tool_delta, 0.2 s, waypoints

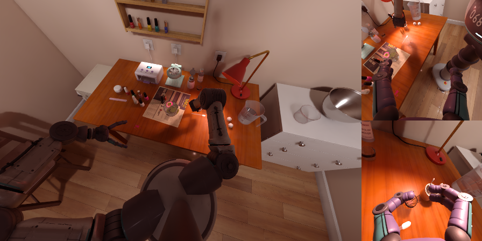R 194 663 501, 64 50 58, 76 -46 -45, 19, tips 0 -16 84, 8 15 85, -8 15 85. L -222 447 173, 74 63 24, 16 18 -97, 83, tips 0 50 96, 8 -49 97, -8 -49 97. Camera 791, 0 89 46, 100 0 0

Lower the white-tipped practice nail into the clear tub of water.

R501493481513484468501t500500500i500500501m500500500
